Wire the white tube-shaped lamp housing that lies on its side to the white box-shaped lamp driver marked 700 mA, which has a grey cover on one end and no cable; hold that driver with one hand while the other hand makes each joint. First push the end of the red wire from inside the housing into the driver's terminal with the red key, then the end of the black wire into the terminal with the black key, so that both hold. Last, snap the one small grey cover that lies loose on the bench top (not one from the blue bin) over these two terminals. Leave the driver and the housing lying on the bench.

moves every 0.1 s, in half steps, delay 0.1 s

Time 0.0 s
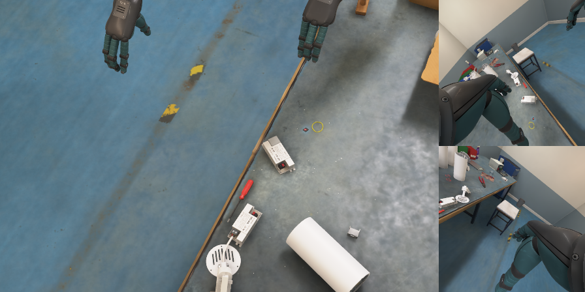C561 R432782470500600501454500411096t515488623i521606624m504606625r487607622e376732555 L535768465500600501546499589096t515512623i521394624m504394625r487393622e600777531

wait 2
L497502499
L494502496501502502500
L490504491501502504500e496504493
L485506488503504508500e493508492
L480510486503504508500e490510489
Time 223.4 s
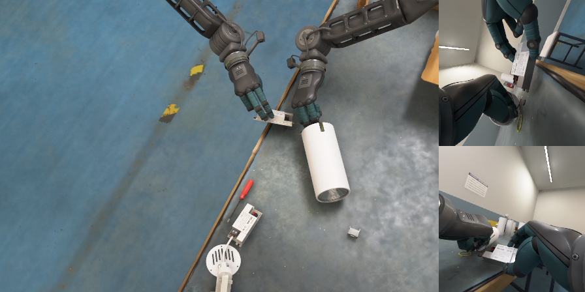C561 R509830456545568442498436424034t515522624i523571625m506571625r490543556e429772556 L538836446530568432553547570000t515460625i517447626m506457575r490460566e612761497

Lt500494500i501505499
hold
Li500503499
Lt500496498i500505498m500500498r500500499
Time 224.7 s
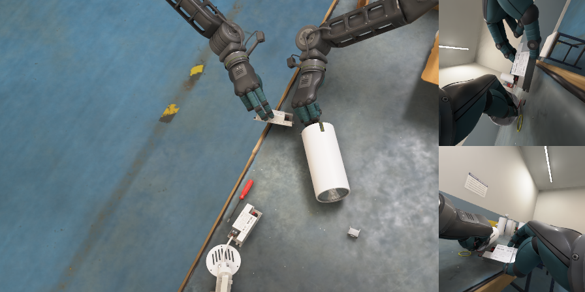C561 R509830456545568442498436424034t515522624i523571625m506571625r490543556e429772556 L538836446529569434553546571000t515459626i517449626m506457570r490459562e612761497

L504486511516496516500
L506486511521494518500
L508486510524492521500e526472495
L505486509527492523500
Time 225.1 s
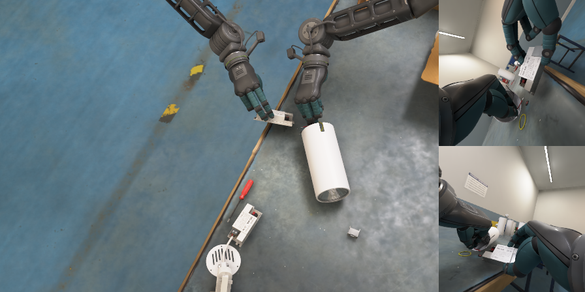C561 R509830456545568442498436424034t515522624i523571625m506571625r490543556e429772556 L539834449524579443545542578000t515459626i517449626m506457570r490459562e616758497

L507488508525492523500
L505490509522494520500
L505494509518494515500
L503494503511496509500
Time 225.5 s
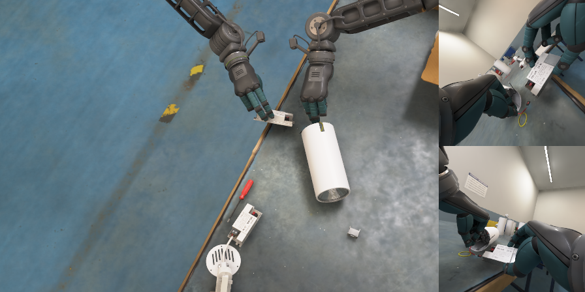C561 R509830456545568442498436424034t515522624i523571625m506571625r490543556e429772556 L540832451513591460534534588000t514459626i517449626m506457570r490459562e622752497

Lt501493498
hold
L500500500t501496498i500502499m500500501r500500501
Lm500500502r500501502
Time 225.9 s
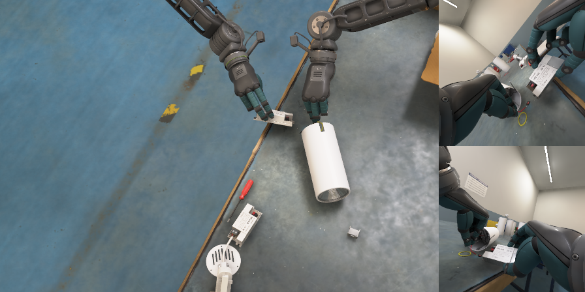C561 R509830456545568442498436424034t515522624i523571625m506571625r490543556e429772556 L540831451512592462533532589000t514459626i517449626m506457570r490459562e622751497

Lt501497499
Lt501497499i499500500m500500502r500501502
Lt501496499i500499500m500500502
Lr500500502
Lt501495499i500501500r500500501
Lt501497499i500499500
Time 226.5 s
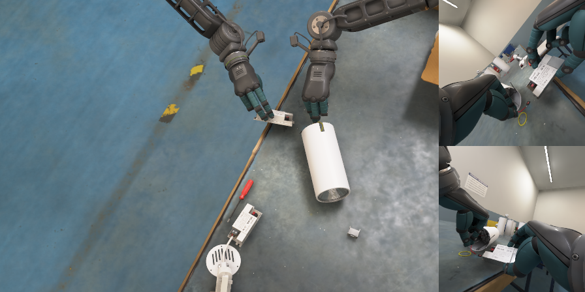C561 R509830456545568442498436424034t515522624i523571625m506571625r490543556e429772556 L540831451512592462533533589000t514461625i517450625m506457573r490460565e622751497

hold
Lt501495498i501503499r500500499
Lt501495499i501504499m500500499
L498502501501500496500t501497499i500503499
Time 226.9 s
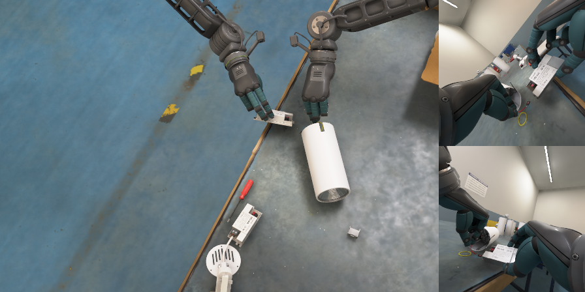C561 R509830456545568442498436424034t515522624i523571625m506571625r490543556e429772556 L540831451512592462533533589000t514459625i517447626m506457574r490460565e622751497

L494504500502502487500t500502500i499498500m500500499
L487506500501502478500t501507500i499493500m500500501r500500501
L484506501501502472500t501507500i499492500
L484508501501502470500i499494500
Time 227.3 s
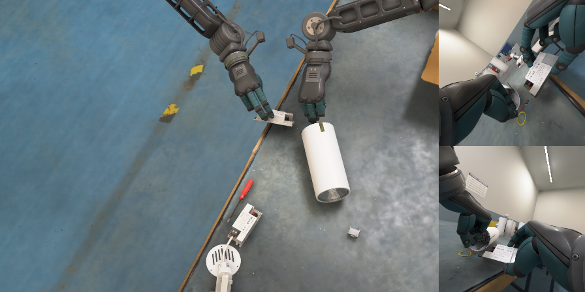C561 R509830456545568442498436424034t515522624i523571625m506571625r490543556e429772556 L538832451524589462538528588000t515464625i516443626m506457574r490460565e618754495

L485510501502500468500
L487510498502500468500
L490512495502502468500e456518483
L496512493499502473500e466510486
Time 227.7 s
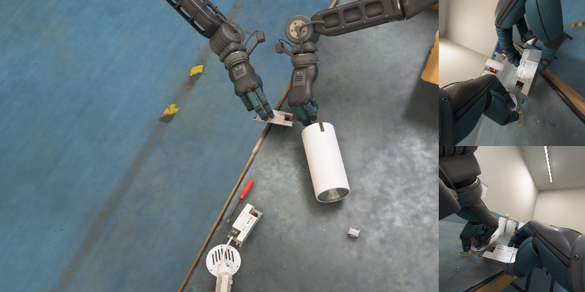C561 R509830456545568442498436424034t515522624i523571625m506571625r490543556e429772556 L536834451540583462543519588003t515466625i516440626m506456574r490460566e612758493

L501510491500502481500
L503506495501500489500
hold
hold
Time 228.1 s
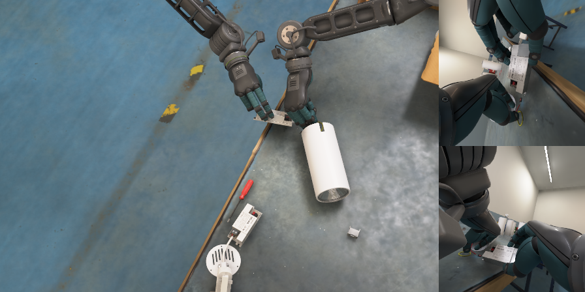C561 R509830456545568442498436424034t515522624i523571625m506571625r490543556e429772556 L537835450550578462546514588003t515466625i516440626m506456574r490460566e606760491

hold
L501502497
L505506496
L506510494
L506510494
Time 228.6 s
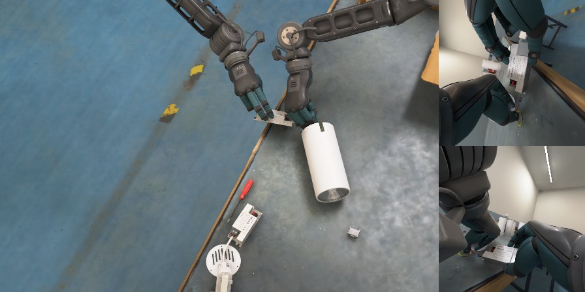C561 R509830456545568442498436424034t515522624i523571625m506571625r490543556e429772556 L538836449550578462546514588003t515466625i516440626m506456574r490460566e606760492

L504508494
hold
hold
hold
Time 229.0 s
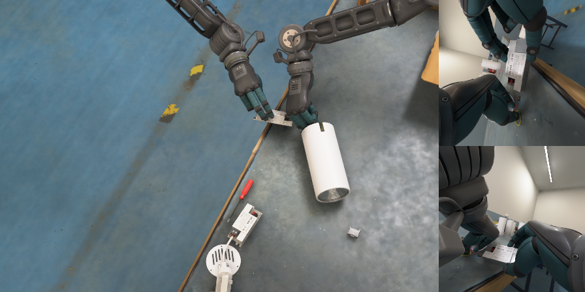C561 R509830456545568442498436424034t515522624i523571625m506571625r490543556e429772556 L538837449550578462546514588003t515466625i516440626m506456574r490460566e606760492

Lt501493500i501506500
Lt500494500
Lt501493500i501506500
Lt500497499i500505499
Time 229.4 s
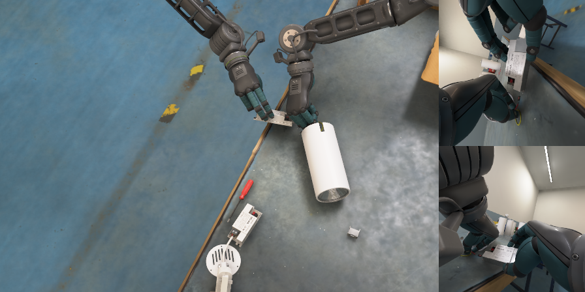C561 R509830456545568442498436424034t515522624i523571625m506571625r490543556e429772556 L538837449550578462546514588000t515461625i516445626m506457574r490460566e606760492

Lt501494498i501506498m500500499r500500499
Li501506498m500500497r500500497
hold
Lm500500497r500500497
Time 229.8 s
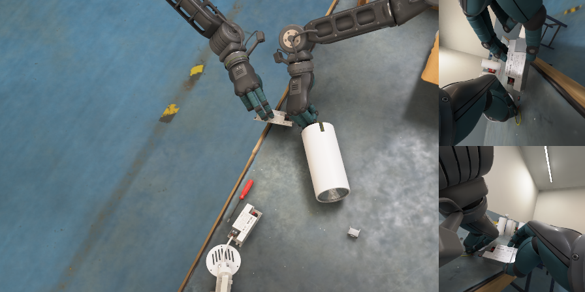C561 R509830456545568442498436424034t515522624i523571625m506571625r490543556e429772556 L538838449550578462546514588000t515458624i517449625m506456572r490460564e606760492

Lm500500497r500499498
Lt500496499r500499498
hold
Lm500500499
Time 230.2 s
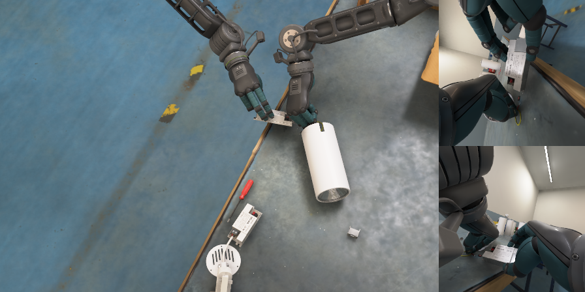C561 R509830456545568442498436424034t515522624i523571625m506571625r490543556e429772556 L538837449550578462546514588000t515459624i517448625m506456569r490459561e606760492

L501494502498498507500
L501488504497494516500
L505484503496492525500
L509484503496490531500
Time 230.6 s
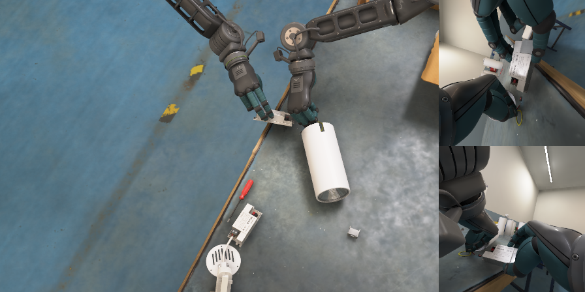C561 R509830456545568442498436424034t515522624i523571625m506571625r490543556e429772556 L538836449543582462542519589000t514459624i517448625m506456568r490459561e609759493

L511484502495488535500
L511486502495486535500
L509490501495488529500
L507492502497492522500
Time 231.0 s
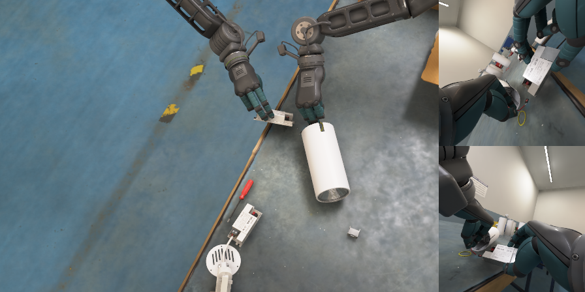C561 R509830456545568442498436424034t515522624i523571625m506571625r490543556e429772556 L540833450527589463528530591000t514459624i517448625m506456568r490459561e616757495

L503494501498496513500
hold
Lt501496499i501504499
hold
Li501504499
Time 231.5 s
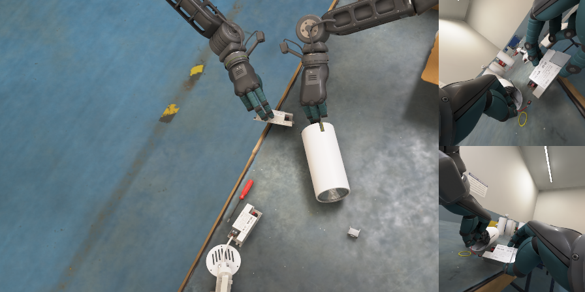C561 R509830456545568442498436424034t515522624i523571625m506571625r490543556e429772556 L540832450522590462524532592000t515459624i517448626m506456568r490459561e617756496

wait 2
L501498504504504505500t501497499i500503499
L501496508509506514500t500501499i499499499m500500502r500500502
L503494509513508521500t500507500i499493500m500500505r500501504
L505494509517510524500t500509500i499491500m500500506r500501505
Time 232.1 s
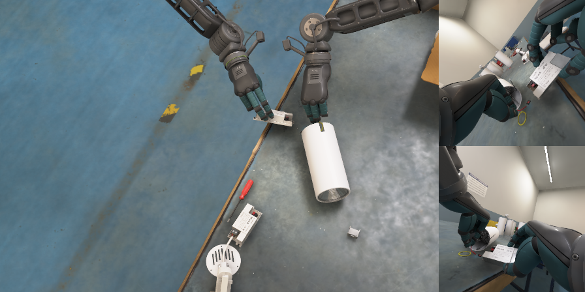C561 R509830456545568442498436424034t515522624i523571625m506571625r490543556e429772556 L540832451514593467525529592000t515461624i517446625m506457570r490459563e621753497

L506496506519512525500m500500502e541454503
L508496506520514527500t500504500i499496500m500500502e539452504
L508496504518514528500e538454506
L508498504518512528500
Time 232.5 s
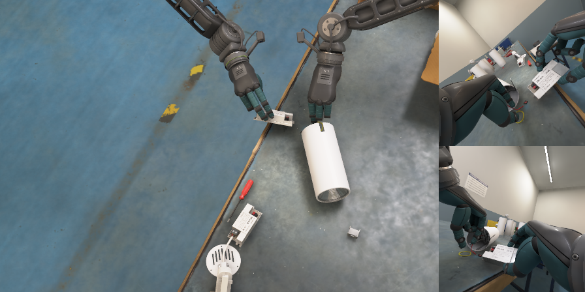C561 R509830456545568442498436424034t515522624i523571625m506571625r490543556e429772556 L540831453494598479528522593005t515468624i516439625m506457574r490460566e629744498

L507500502516508522500
L504498501511506515500
hold
L500500500501502504500
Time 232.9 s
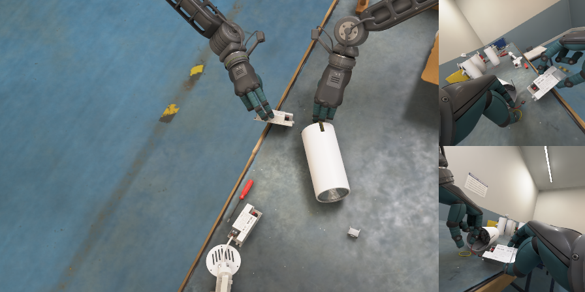C561 R509830456545568442498436424034t515522624i523571625m506571625r490543556e429772556 L541831454482598488530517594005t515468624i515439625m506456574r490460566e632740499

hold
L502500499
hold
hold
Rt504529491m500488496
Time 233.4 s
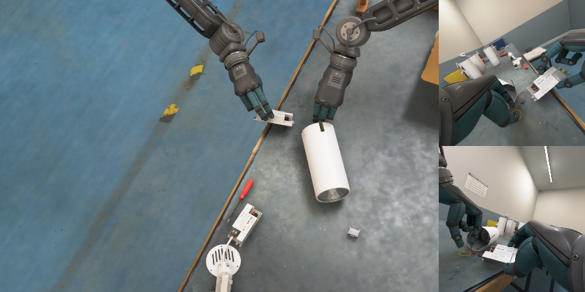C561 R509830456545568442498436424034t515522624i523571625m506571625r490543556e429772556 L541831454482598488530517594005t515468624i515439625m506456574r490460566e633740499

L498500501499502496500t500499500
L497502499496506489500
L495504497491510480500
L493504498487512473500
L492504501485514469500
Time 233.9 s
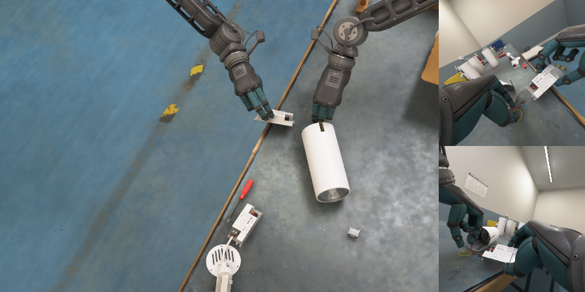C561 R509830456545568442498436424034t516522624i524571625m507571625r490543556e429772556 L541832453490598484536518591004t515467624i515439625m506456574r490460566e630742498

L492504501485514467500
L491506499485516467500
L493506498485516467500
L494506500487516467500
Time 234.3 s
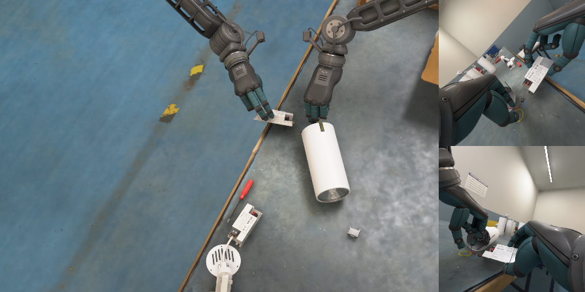C561 R509830456545568442498436424034t516522624i524571625m507571625r490543556e429772556 L540833453510596474550518584004t515467624i515439625m506456574r490460566e626746496

L494506500487514467500
L492508501485514467500e471518484
L492508501485514467500
L494506500485516467500
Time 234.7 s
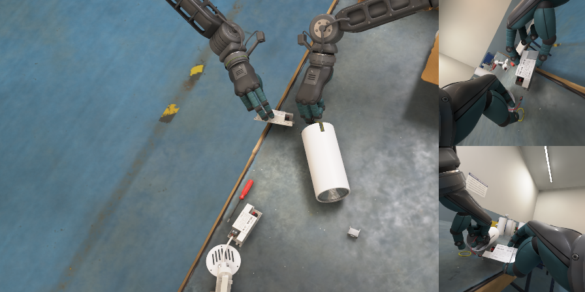C561 R509830456545568442498436424034t516522624i524571625m507571625r490543556e429773556 L539834452527588462563514577004t515467624i515439625m506456574r490460566e620749493

L494506500485516467500
L496506499486514471500
L496506499490510478500
L498506494496506487500
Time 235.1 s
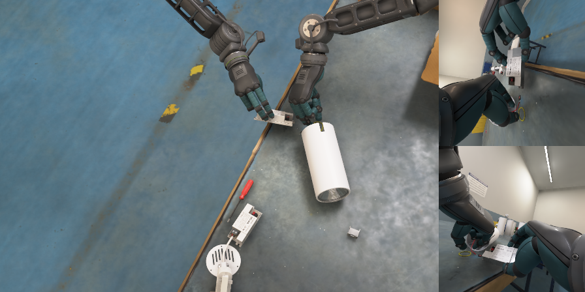C561 R509830456545568442498436424034t516522624i524571625m507571625r490543556e429773556 L539834452540576450573507568004t515467624i515439625m506456574r490460566e616753492

L500508487498502494500
L503510484
L504510486
L503508491
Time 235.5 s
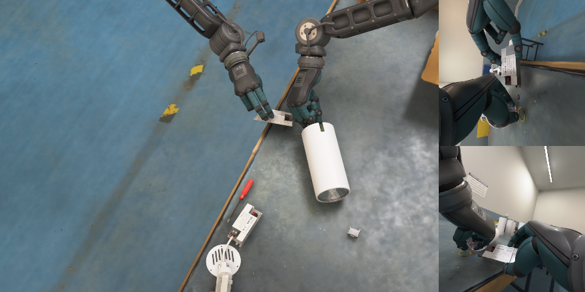C561 R509830456545568442498436424034t516522624i524571625m507571625r490543556e429773556 L539836450543574448574505567004t515467624i515439625m506456574r490460566e615753492

L504508494
hold
hold
hold
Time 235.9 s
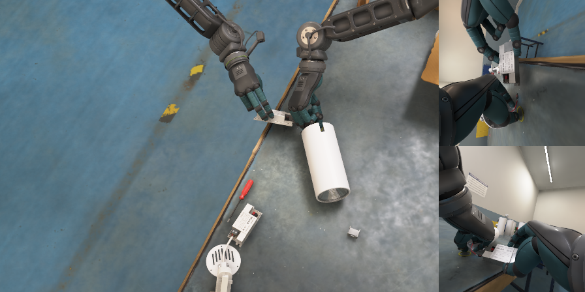C561 R509830456545568442498436424034t516522624i524571625m507571625r490543556e429773556 L540837448542574448574505567004t515467624i515439625m506456574r490460566e615754492

hold
L501502497t500497499i500502499m500500499r500500499
L503502495t501496499i501503499m500500497r500500498
Lt500498500i500502500m500500499r500500499
Lt500498500i500502500m500500498r500499498
Li500501500m500500498r500499498
